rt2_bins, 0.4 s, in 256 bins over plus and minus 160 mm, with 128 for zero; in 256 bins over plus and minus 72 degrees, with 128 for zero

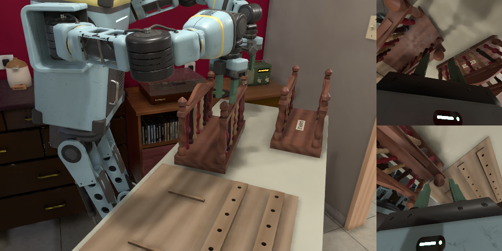R 461 -217 266, 0 0 -100, 68 -73 0, 46. L 564 126 268, 0 0 -100, 93 37 0, 46. Base. Camera 373 -1125 585, -3 91 -42, 100 4 2

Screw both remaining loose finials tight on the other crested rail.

0 128 128 103 128 128 133 148 128 128 120 128 128 144 148 128 128 128
